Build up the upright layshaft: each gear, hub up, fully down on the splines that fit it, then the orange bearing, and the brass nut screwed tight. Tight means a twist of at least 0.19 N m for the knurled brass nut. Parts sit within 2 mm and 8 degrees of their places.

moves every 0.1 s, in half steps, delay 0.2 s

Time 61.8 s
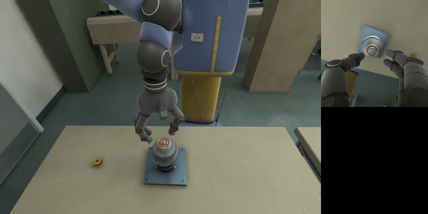C542 R487604340498600493401497486049t500463676i515535678m485535678e423494431

R415504518476526503500t500501500i500499500m500499500
R416508520475526506500t500507499i500494499m500494499e430522564
R414514520475526506500t500498500i500501500m500501500e432526563
R414528518476522505500e432536559
R414542518480520504500t500497501e436546551
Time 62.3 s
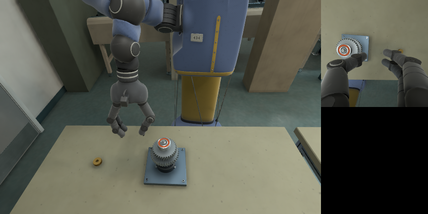C542 R464606343491596473401494510040t500469676i515531677m485531678e406497445

R415556518484518503500e438560544
R423564515486514502500e432586538
R425572515489510504500e435592535
R425572515489510504500e445580538
R435562514489510504500e447586539
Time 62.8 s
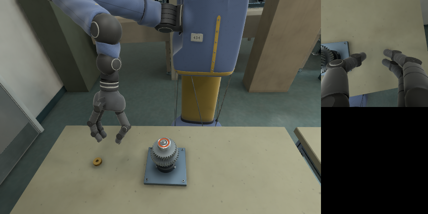C542 R441621347484590460404495527045t500466677i515533678m485533678e389512459

R443554513490510503500e455580537
R457542511492506502500
R475524506494504502500
R489510504
R499500503
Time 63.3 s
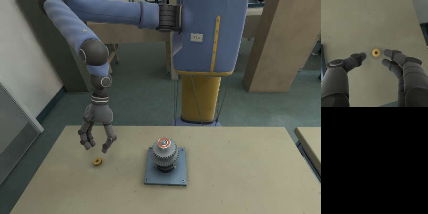C542 R424636350479587455406495535045t500466677i515533678m485533678e377531468

hold
hold
hold
R499502498506500498500
R498506494513500494500
R496512489522500489500
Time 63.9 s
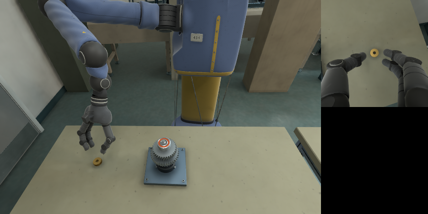C542 R423638350479587455407495535045t500466677i515533678m485533678e376532469

R494516487529500487500
R493518485533500486500
R493518485535500485500
R493518485535500483500e537496432
R493518485531500486500
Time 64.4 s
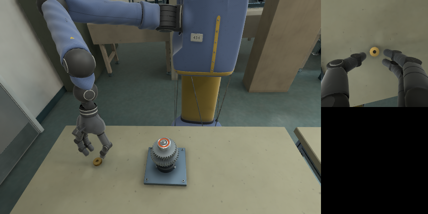C542 R421643347489597478406498534045t500466677i515533678m485533678e381531460

R496522489522500491500
R499532496515500493500
R500532500
R501528502
R503514501
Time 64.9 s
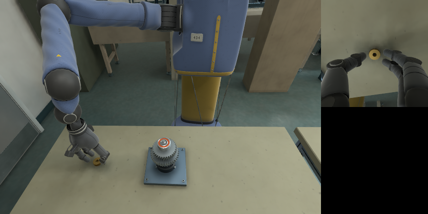C542 R420651345500600500406500534045t500466677i515533678m485533678e389532445

hold
hold
R503498501
Rt500499500
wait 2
R503498501500502500500t500509500i500493500m500492500
Rt500512500i500489500m500489500
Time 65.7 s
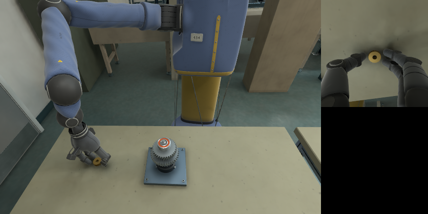C542 R420654345500600500406500534045t500466677i515533678m485533678e389534444

Rt500512500i500489500m500489500
R501498504t500500499i500489500m500490500
Rt500510496i500495498m500493497
Rt500522490i500488494m500486494
Rt500533485i500483492m500481491
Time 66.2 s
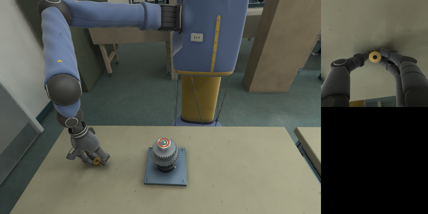C542 R420654345500600500406500535028t500472677i515523678m485523679e389534444

Rt500525490i500485495m500484494
Rt500519493i500488496m500486495
Rm500485495
R503494501
R503476501
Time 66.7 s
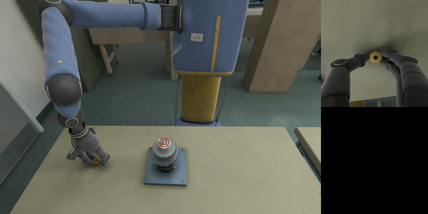C542 R420654345500600500406500535025t500476675i515524677m485524677e389534444

R504452501
R515426500500494500500
R529410499501488502500t500520492i500486495m500484494e518456497
R553416496501476502500t500523490i500483494m500481493e527454485
R574432496502466499500t500526489i500481493m500479492e532462475
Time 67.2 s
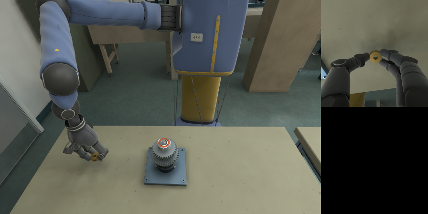C542 R421643345500600499405501532025t500476675i515524677m485524677e389530446

R582444493502462499500t500527488i500480492m500478491e537460472
R584448493500460500500e548440473
R582448495500460500500e549440474
R583446497500462500500e543456476
R582448495500462500500e542466474
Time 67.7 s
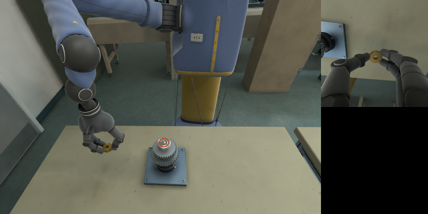C542 R441626343500600500400500499025t500477675i515523677m485524677e399516441

R582450495502462499500e544468474
R588448494502462499500e546468473
R592450494502464499500e549468470
R601456494500470500500e563454472
R606464492499478498500e573450471
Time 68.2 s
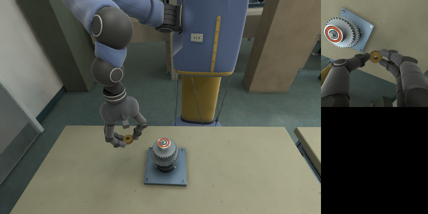C542 R465613341499600500407499463025t500477675i515523677m485524677e411503435

R603478493499488498500e565470467
R592490494
R562508497
R529518499
R511512501
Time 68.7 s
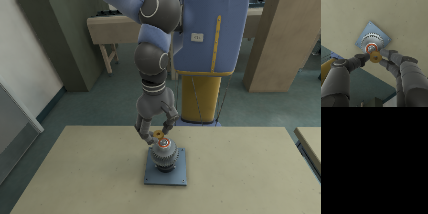C542 R492608339499600500413499450025t500477675i515523677m485524677e430493426

R505500503500500500500
hold
hold
hold
hold
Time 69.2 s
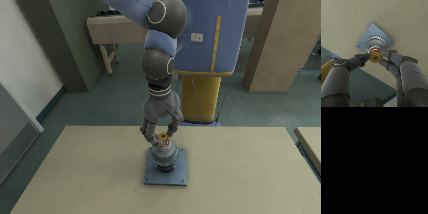C542 R493609339500600500413500450025t500477675i515523677m485524677e430494424

hold
hold
R503504501
R503512501
R503514501
R503510503
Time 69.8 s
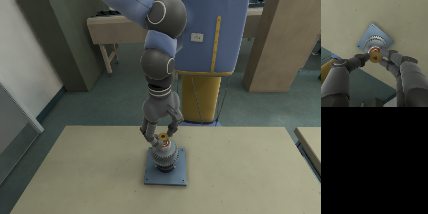C542 R493610339500600500413500450025t500477675i515523677m485524677e430495424

hold
R503500501
hold
hold
R502500499500542500500
R502500499500584500500
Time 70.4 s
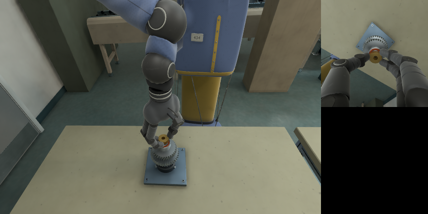C542 R493612339500600500413499450024t500477675i515522676m485524677e430496423

R502500499500600500500e486530490
R502500499500600500500
R502500499500598500500
R502500499500598500500
R500500500500600500500e489528491
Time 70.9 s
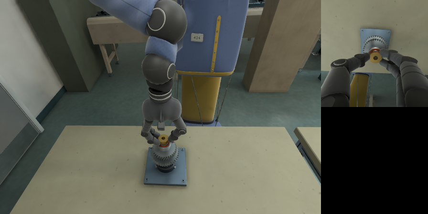C542 R493612338500600500402500517024t500477675i515522676m485524677e427501422

R500500500500598500500
R500500500500596500500
R500500500498594501500e489526493
R501500502498594501500
R501500502500594500500
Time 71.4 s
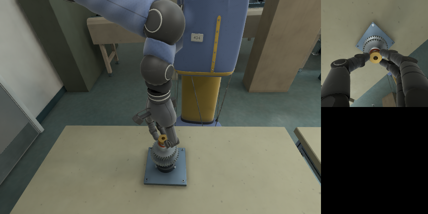C542 R492613338500600500455500589024t500477675i515523676m485524677e424508420

R501500502500590500500e501500497
R501500502501588502500e507486502
R501500504501590502500
R501500504498594501500e491520497
R501500504498592501500e499498503
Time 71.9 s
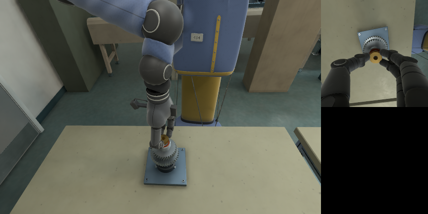C542 R492613338500600500547500588024t500477675i515522676m485524677e423511419

R503500503500590500500e505490503
R503500503501588502500
R503500503501588502500
R503500503498586501500e497502499
R503500503498586501500e506484505
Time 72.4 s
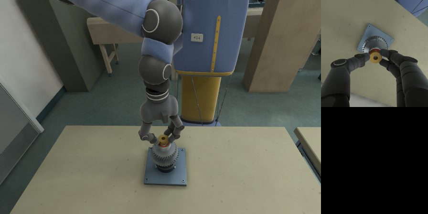C542 R492613339500600500596500529024t500477675i515522676m485524677e422510420

R503500503501586502500
R505498503500588500500e496518493
R505500503500588500500t500526489i500482494m500477492
R505500503500586500500e506494498
R504500501501590502500e508488500
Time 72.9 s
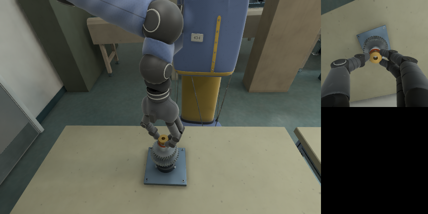C542 R492613339500600500586500449024t500477675i515522676m485524677e422511420

R504500501501594502500
R504500501500594500500e496520493
R504500501500594500500
R504496501500576500500e498514494
R504492501500538500500e504496499
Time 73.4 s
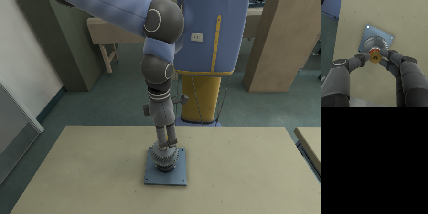C542 R493613339500600500517500401024t500476676i515522676m485524677e422511420

R503490501e507486502
hold
R503490501500500500500
hold
hold
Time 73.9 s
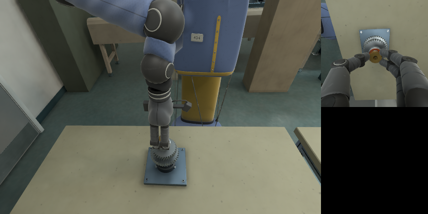C542 R493613339500600500482500402024t500476676i515522677m485524677e422511420

R503494501t500515494i500490497m500487496e506496498
R500498500t500501500i500499500m500499500e508490500
Rt500499500i500501500m500501500
R500498500500492500500t500498500i500503500m500503500
R500498500500460500500t500498500i500504500m500504500
